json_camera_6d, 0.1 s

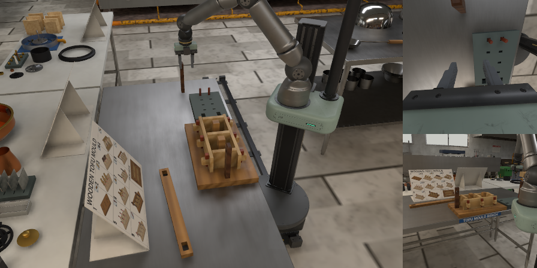R -78 -355 1697, 1 80 61, 98 -11 13, 50. Base. Camera 969, -1 -79 -61
{"arm": {"position": [-0.078, -0.355, 1.697], "rotation": [-0.174, -0.596, 0.784, 0.985, -0.113, 0.133], "gripper": 0.050}, "base": [0.000, 0.000, 0.000]}

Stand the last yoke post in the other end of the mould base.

{"arm": {"position": [-0.094, -0.390, 1.742], "rotation": [-0.183, -0.595, 0.783, 0.983, -0.119, 0.140], "gripper": 0.050}, "base": [0.000, 0.000, 0.000]}
